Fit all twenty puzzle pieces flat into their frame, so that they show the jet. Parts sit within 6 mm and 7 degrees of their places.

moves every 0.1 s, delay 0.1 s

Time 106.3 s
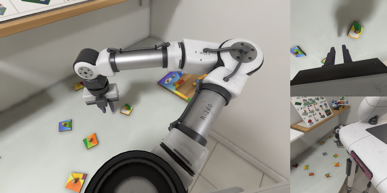C551 R459613318501600500598499519023e551548311

R450500477499497501500e449500530
R450500477500497500500e445493525
R450500477500497500500e442491520
R450500477500497501500e442503519
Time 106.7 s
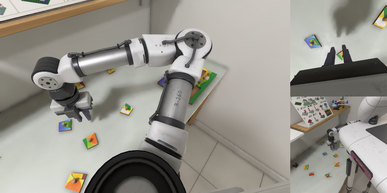C551 R438613308501600500597499523023e528548324

R451500477500498501500e442514518
R451500477500498501500e441511512
R451500476500497500500e441500504
R451500476500497500500e442497499
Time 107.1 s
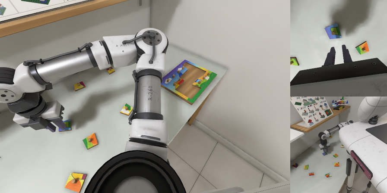C551 R417613298501600500597500526023e502551331

R451500477500497501500e444499495
R451500477500498501500e446501492
R451500477500498500500e447501488
R451500477500497500500e448502485
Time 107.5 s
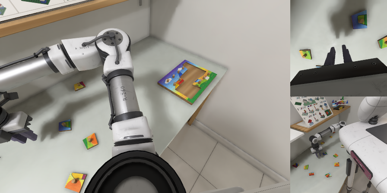C551 R395613288501600500595499530023e477550329

R451500477500497501500e450503482
R451500477500498501500e453505480
R452501477e454506477
R458504480e461507478
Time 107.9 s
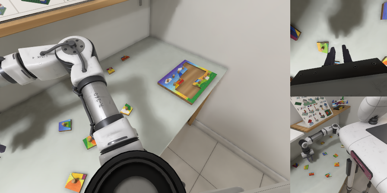C551 R374613278501600499594499533023e455552321

R467508484e470507481
R478510490
R488511496
R496508499500499501500
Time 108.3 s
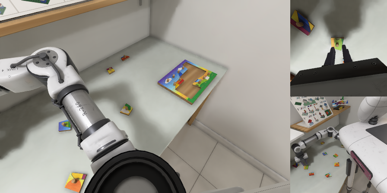C551 R361617272501600500594499533023e441554313

hold
hold
R500500500
hold
R500502500
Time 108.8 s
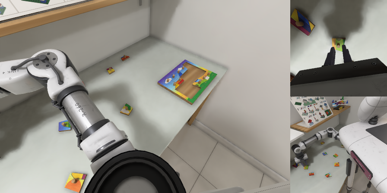C551 R361618272500600500594500534023e440556313

R500505500
R500509500
R500512500
R500513500
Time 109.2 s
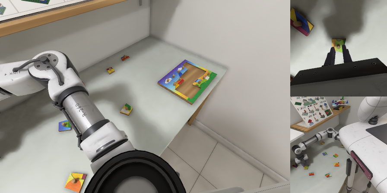C551 R360621272500600499594500534023e440557313

R500511500
R500507500500500500477
R500503500
R500501500
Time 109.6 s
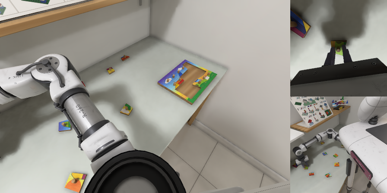C551 R361625272500600500594500534023e439560313

hold
hold
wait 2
R499493500e499494498
R500486501e502490499
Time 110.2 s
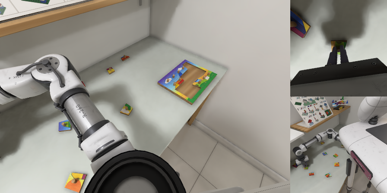C551 R361625272500600500594500534011e439560313

R506479502500501500500e507488502
R513476506e513487506
R525479511500502500500e524486513
R537486516499503500500e535488520
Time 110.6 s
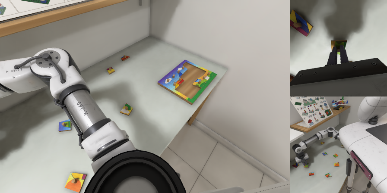C551 R363617273500600500594500533011e442555314

R545493520499505500500e542491523
R548497522500505499500e546493522
R550500522500505499500e550494520
R551500522500505499500e551496517
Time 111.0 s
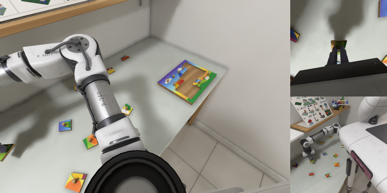C551 R381613281500600499596500527011e460550324

R551500522500506499500e553497514
R550500522500506500500e555498511
R550501523500505500500e557498507
R550500523500505499500
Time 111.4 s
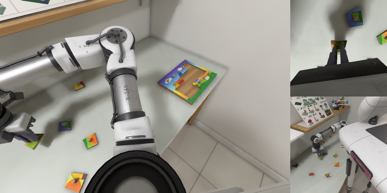C551 R403613290500600500598500519011e483549330

R550500522500505499500
R550500522500505499500
R550501522500506500500e561503491
R551500522500506500500e560503485
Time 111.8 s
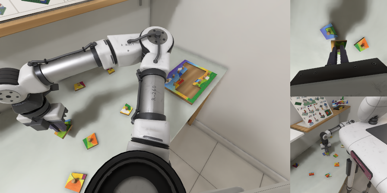C551 R425613300500600500599500512011e509550330

R551500522500505499500e560506482
R550500523500505499500e558508478
R550500523500505499500e555509474
R550500522500506500500e554510469
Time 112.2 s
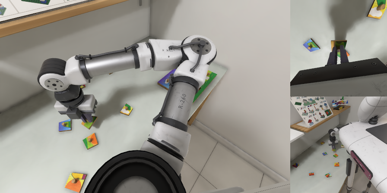C551 R447613309500600500600500503011e536553323

R551500522500506500500e550510465
R551500522500505499500
R550500522500505499500
R550500522500505499500
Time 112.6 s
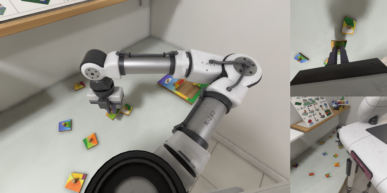C551 R469613318499600499600501495011e558558308

R551500522500506499500e532510462
R551500522500506500500e527508462
R550500522500505500500e523506464
R550500522500505499500
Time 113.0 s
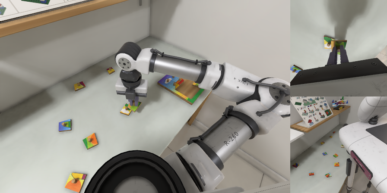C551 R490613328499600499599501487011e572563291

R550500522501505499500
R550501521501506499500
R551501522500506499500e509505479
R551500522500505500500e507502481
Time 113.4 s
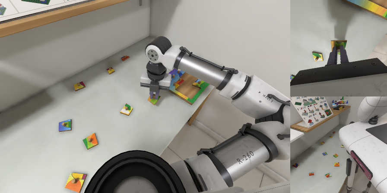C551 R512613337499600500598501479011e579566279

R550500521500505500500e506503484
R550500521500505499500e504503489
R550500522500505499500e502502494
R550500522500505500500e501502497
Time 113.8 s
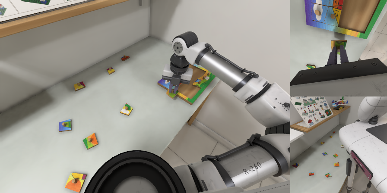C551 R534613346499600499596501472011e582568272

R549500521500504500500e500500500
R546501520501503499500e500502501
R539505518e499504505
R529509514e499505505
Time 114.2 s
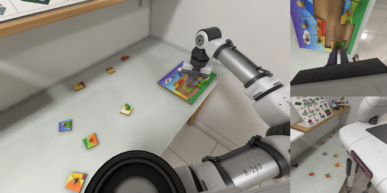C551 R555614355499600500594501466011e582569271

R517510508e499502504
R507508504500500500500e500504501
R502505502e500503501
hold
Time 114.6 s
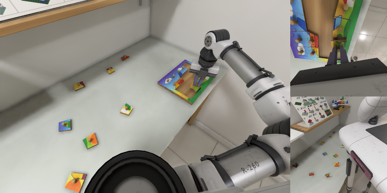C551 R564617359499600500594501466011e582570273

hold
hold
hold
R500504500
R500508500501499500500
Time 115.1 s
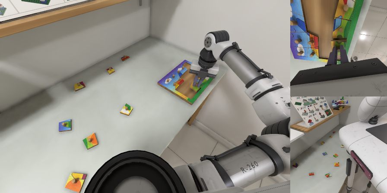C551 R564618359499600500594501466011e582571273

R500510500
R500509500
R500507500
R501505500
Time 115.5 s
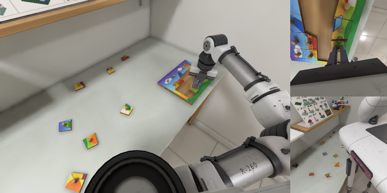C551 R564622359499600501594501467011e582573272

R502503500
R502502500
hold
hold
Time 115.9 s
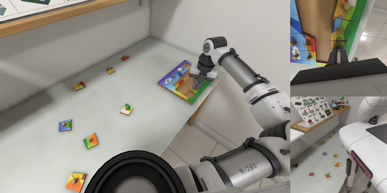C551 R565623359499600501594501467011e582574272

R500501500500500500512
hold
hold
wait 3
R500496500
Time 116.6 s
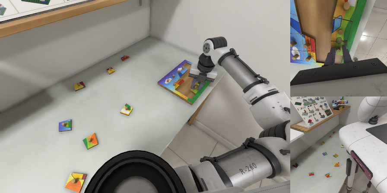C551 R565623359499600501594501467023e582574272

R500489500
R496483499
R488479496e499486500
R477481492
